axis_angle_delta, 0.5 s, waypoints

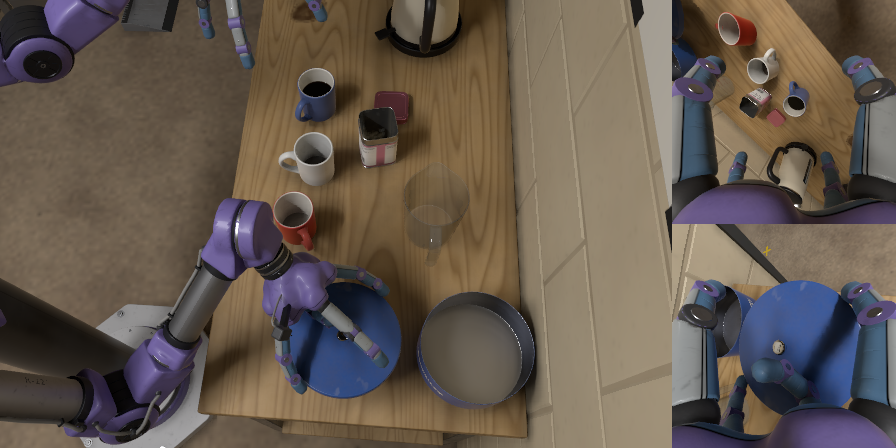R 516 -490 117, 13 -67 -73, -15 72 -68, 64, tips 0 -110 179, 108 0 178, 0 -26 113, -108 0 179. L 738 12 296, 0 -35 -94, -71 66 -24, 195, tips 0 110 179, 110 0 179, 0 -110 179, -110 0 179. Camera 414 -681 1095, 21 34 -92, 79 -61 -5

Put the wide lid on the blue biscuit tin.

right position: 8.7 -7.5 1.9; rotation: -0.03 -0.07 -1.00 1.5; gripper: 6.5; thumb: 0.0 0.0 0.0; index: -0.8 0.0 0.2; middle: 0.0 0.0 0.1; ring: 0.9 0.0 0.3
left position: 0.0 0.0 0.0; rotation: -0.30 0.90 -0.32 0.1
